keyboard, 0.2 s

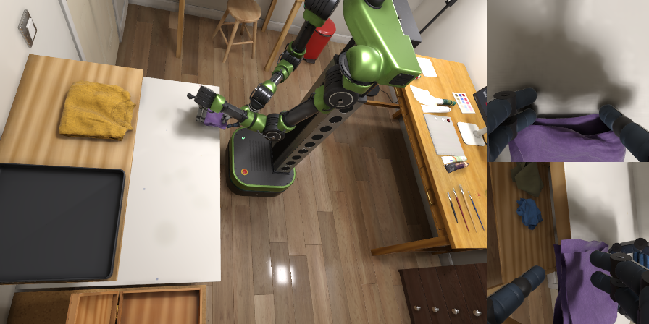R 231 1227 766, -79 53 -31, -56 -83 -1, 44, tips 0 -31 146, 12 30 147, -12 30 147. L 104 1223 802, 0 100 -1, 17 1 98, 61, tips 0 40 145, 12 -39 146, -12 -39 147. Base. Camera 2041, 23 89 40, 97 -25 0

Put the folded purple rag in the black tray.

R> x1
